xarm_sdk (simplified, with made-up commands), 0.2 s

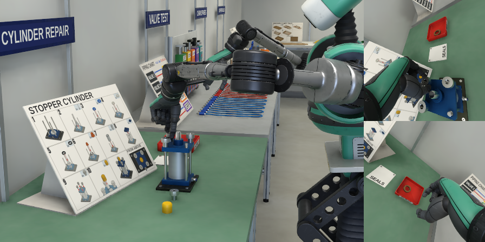R 444 -291 230, 0 0 -100, 100 -1 0, 22, tips 15 22 124, 15 73 126, 7 44 74, -10 40 66, -21 39 59. L 522 70 143, 0 1 -100, -52 86 1, 9, tips 15 -30 124, 15 -64 125, 6 -44 64, -10 -41 58, -21 -40 52. Base. Camera 178 1563 525, 20 -96 -22, -98 -20 0
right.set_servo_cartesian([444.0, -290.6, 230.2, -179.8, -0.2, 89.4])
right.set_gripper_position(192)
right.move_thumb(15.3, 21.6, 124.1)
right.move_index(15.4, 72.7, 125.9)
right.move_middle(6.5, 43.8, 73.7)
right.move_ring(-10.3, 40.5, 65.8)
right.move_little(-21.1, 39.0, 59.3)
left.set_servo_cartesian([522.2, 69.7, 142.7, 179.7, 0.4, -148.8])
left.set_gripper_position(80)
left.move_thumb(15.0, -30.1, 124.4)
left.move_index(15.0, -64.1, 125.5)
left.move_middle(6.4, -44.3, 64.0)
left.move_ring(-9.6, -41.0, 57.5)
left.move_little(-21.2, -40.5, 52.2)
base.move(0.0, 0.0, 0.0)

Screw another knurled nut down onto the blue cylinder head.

right.set_servo_cartesian([443.8, -291.0, 230.8, -179.8, -0.2, 89.4])
right.move_thumb(15.1, 21.1, 124.1)
right.move_index(15.4, 71.8, 125.9)
right.move_middle(6.5, 44.0, 73.6)
right.move_ring(-10.4, 40.6, 65.0)
right.move_little(-21.1, 39.7, 58.5)
left.set_servo_cartesian([522.3, 68.2, 144.4, 180.0, 0.0, -173.1])
left.set_gripper_position(0)
left.move_thumb(16.2, -47.8, 118.8)
left.move_index(18.0, -46.1, 119.5)
left.move_middle(6.3, -44.8, 63.2)
left.move_ring(-10.6, -41.7, 56.7)
left.move_little(-21.0, -40.9, 51.8)
